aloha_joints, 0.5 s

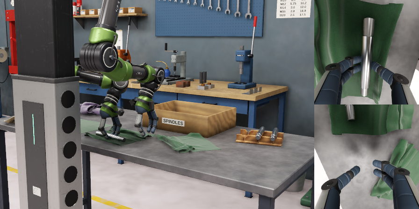R joints -4 -29 111 4 -113 7, 223 -207 67, 14 -1 -99, 99 -6 14, 29, tips 0 -24 145, 12 22 147, -12 23 147. L joints -49 -9 86 26 -105 44, 215 -2 17, 3 0 -100, -99 10 -3, 18, tips 0 17 144, 12 -19 146, -12 -18 146. Torso joints 839. Base. Camera -1028 -1197 458, 79 59 -17, 60 -80 0
[-0.857, -0.158, 1.505, 0.456, -1.839, 0.766, 0.14, 0.000, 0.017, 0.144, 0.012, -0.019, 0.146, -0.012, -0.018, 0.146, -0.064, -0.510, 1.933, 0.071, -1.980, 0.130, 0.23, 0.000, -0.024, 0.145, 0.012, 0.022, 0.147, -0.012, 0.023, 0.147, 0.839, 0.000, 0.000, 0.000]

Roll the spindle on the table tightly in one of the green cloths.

[-0.844, -0.149, 1.503, 0.451, -1.852, 0.756, 0.03, 0.000, -0.002, 0.136, 0.012, -0.002, 0.140, -0.012, 0.000, 0.140, -0.064, -0.510, 1.932, 0.071, -1.980, 0.130, 0.23, 0.000, -0.024, 0.145, 0.012, 0.023, 0.147, -0.012, 0.023, 0.147, 0.840, 0.000, 0.000, 0.000]
